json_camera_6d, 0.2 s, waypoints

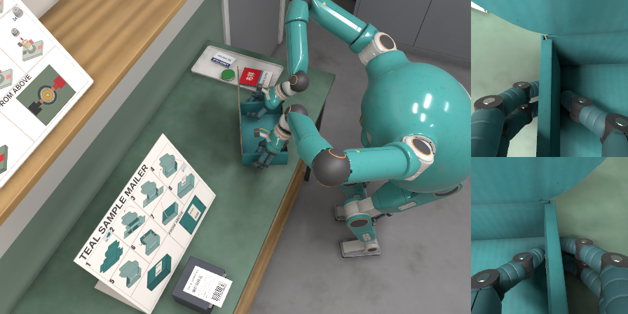R 54 -173 1548, -69 36 62, 1 -86 51, 14, tips 0 -14 145, 12 17 147, -12 18 146. L 72 17 1413, -50 62 61, 0 -70 71, 11, tips 0 20 145, 12 -10 146, -12 -7 145. Base. Camera 1199, -4 -57 -82
{"right": {"position": [0.054, -0.173, 1.548], "rotation": [-0.721, -0.357, -0.595, 0.010, -0.863, 0.506], "gripper": 0.014, "thumb": [0.000, -0.014, 0.145], "index": [0.012, 0.017, 0.147], "middle": [-0.012, 0.018, 0.146]}, "left": {"position": [0.072, 0.017, 1.413], "rotation": [-0.867, -0.357, -0.347, 0.002, -0.700, 0.714], "gripper": 0.011, "thumb": [0.000, 0.020, 0.145], "index": [0.012, -0.010, 0.146], "middle": [-0.012, -0.007, 0.145]}, "base": [0.000, 0.000, 0.000]}

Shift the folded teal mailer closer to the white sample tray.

{"right": {"position": [0.053, -0.173, 1.548], "rotation": [-0.721, -0.356, -0.594, 0.010, -0.863, 0.506], "gripper": 0.047, "thumb": [0.000, -0.036, 0.146], "index": [0.012, 0.035, 0.147], "middle": [-0.012, 0.037, 0.147]}, "left": {"position": [0.072, 0.017, 1.413], "rotation": [-0.867, -0.357, -0.347, 0.002, -0.700, 0.714], "gripper": 0.049, "thumb": [0.000, 0.042, 0.145], "index": [0.012, -0.033, 0.146], "middle": [-0.012, -0.033, 0.146]}, "base": [0.000, 0.000, 0.000]}
